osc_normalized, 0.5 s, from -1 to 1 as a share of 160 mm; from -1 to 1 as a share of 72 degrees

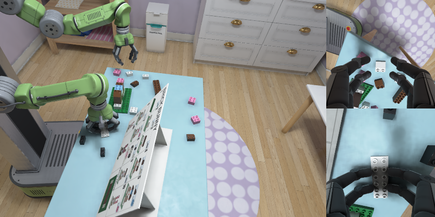R 372 -184 720, 0 0 -100, -98 -20 0, 26, tips 18 -22 129, 18 20 129, -18 20 130, -18 -21 130. L 454 204 788, 5 -14 -99, 93 36 -1, 42, tips 18 28 146, 18 -29 146, -18 -29 147, -18 28 146. Base. Camera 529 -751 1498, 10 65 -75, 99 -7 7

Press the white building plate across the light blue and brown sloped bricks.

[0.062, 0.173, 0.508, 0.001, 0.000, -0.064, 0.83, 0.000, 0.023, -0.014, 0.000, -0.023, -0.018, 0.000, -0.022, -0.020, 0.000, 0.029, -0.026, 0.108, -0.293, -0.060, -0.021, -0.008, -0.015, 0.34, 0.000, 0.000, 0.000, 0.000, 0.000, 0.000, 0.000, 0.000, 0.000, 0.000, 0.000, 0.000, 0.000, 0.000, 0.000]
